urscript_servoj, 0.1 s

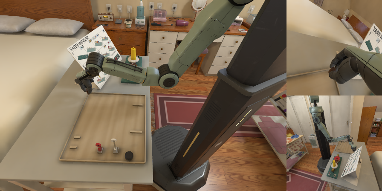R joints -67 19 90 -26 -82 43, 383 527 72, 0 0 -100, 93 37 0, 10, tips 20 41 148, 31 71 150, 8 69 149, -13 51 68. Torso joints 633. Base. Camera -282 526 630, 62 -35 -70, -45 -89 5
servoj([-1.1696, 0.3300, 1.5741, -0.4462, -1.4297, 0.7481])
rq_move(233)
set_thumb([0.020, 0.041, 0.148])
set_index([0.031, 0.071, 0.150])
set_middle([0.008, 0.069, 0.149])
set_ring([-0.013, 0.051, 0.068])
set_torso([0.633])
set_base([0.000, 0.000, 0.0000])

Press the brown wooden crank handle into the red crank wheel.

servoj([-1.1587, 0.3209, 1.6026, -0.4360, -1.4393, 0.7230])
rq_move(255)
set_thumb([0.022, 0.064, 0.140])
set_index([0.028, 0.057, 0.145])
set_middle([0.007, 0.059, 0.145])
set_base([0.000, 0.000, 0.0001])
